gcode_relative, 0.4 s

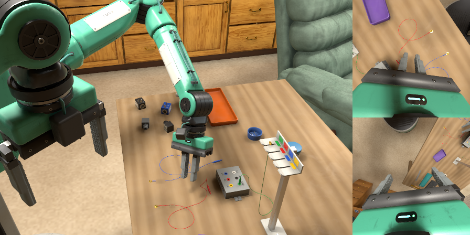R 497 63 452, 0 0 -100, 0 100 0, 110. L 417 447 69, 21 -38 -90, -98 -12 -17, 20. Camera 832 -90 797, -52 60 -61, 76 65 -1

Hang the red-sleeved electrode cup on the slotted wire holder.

T1 G91 G1 X0.0 Y0.1 Z0.0
T2 G91 G1 X-4.5 Y-23.4 Z-4.3 A7.6 B1.3 C-13.9 S20.1
